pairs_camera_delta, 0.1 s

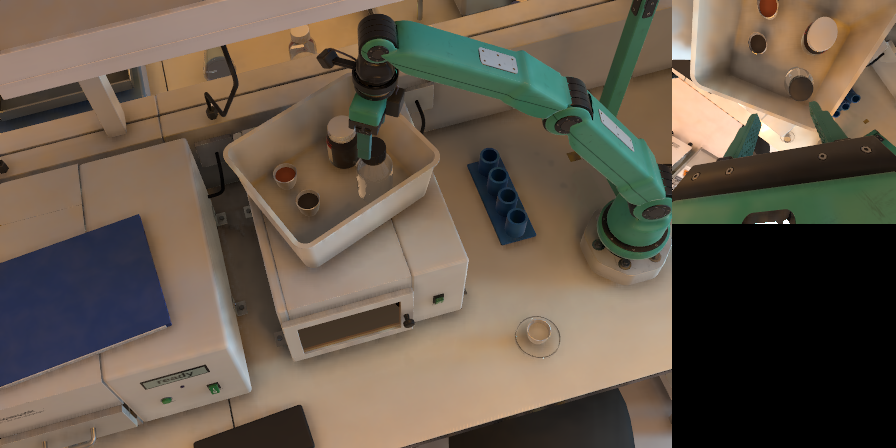R 59 -148 1282, 0 51 86, 32 -81 48, 68. Camera 1478, -8 -51 -86

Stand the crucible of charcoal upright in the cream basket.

done
